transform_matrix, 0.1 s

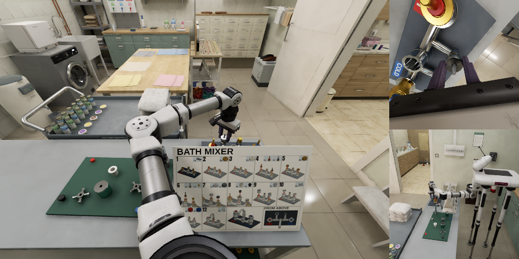R 785 -148 939, 0 0 -100, 70 71 0, 33. Base. Camera 254 0 1461, 75 0 -66, 0 -100 0
matrix: -0.711 0.704 -0.004 0.785 0.704 0.711 -0.001 -0.148 0.002 -0.003 -1.000 0.939; gripper: 0.033
base: 0.000 0.000 0.000

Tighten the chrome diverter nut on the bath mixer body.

matrix: -0.704 0.710 -0.004 0.785 0.711 0.704 -0.001 -0.148 0.002 -0.003 -1.000 0.939; gripper: 0.046
